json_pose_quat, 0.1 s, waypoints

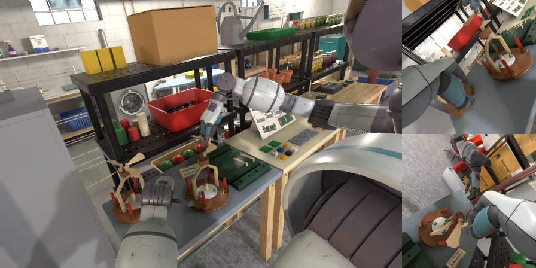R 766 7 1076, 23 9 -97, -38 92 0, 0, tips 21 46 153, 24 73 155, 9 55 79. L 662 291 928, 33 2 -95, -85 45 -28, 16, tips 22 -33 153, 23 -84 155, 9 -54 93. Base. Camera 1 453 1546, 79 -42 -46, -52 -85 -11
{"right": {"position": [0.766, 0.007, 1.076], "rotation": [0.124, -0.193, 0.973, 0.023], "gripper": 0.000, "thumb": [0.021, 0.046, 0.153], "index": [0.024, 0.073, 0.155], "middle": [0.009, 0.055, 0.079]}, "left": {"position": [0.662, 0.291, 0.928], "rotation": [0.147, -0.519, 0.839, -0.077], "gripper": 0.016, "thumb": [0.022, -0.033, 0.153], "index": [0.023, -0.084, 0.155], "middle": [0.009, -0.054, 0.093]}, "base": [0.000, 0.000, 0.000]}

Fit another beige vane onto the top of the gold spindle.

{"right": {"position": [0.763, 0.064, 1.067], "rotation": [0.127, -0.197, 0.972, 0.024], "thumb": [0.023, 0.056, 0.150], "index": [0.026, 0.064, 0.152], "middle": [0.009, 0.055, 0.078]}, "left": {"position": [0.662, 0.291, 0.929], "rotation": [0.147, -0.519, 0.839, -0.078], "gripper": 0.015}}
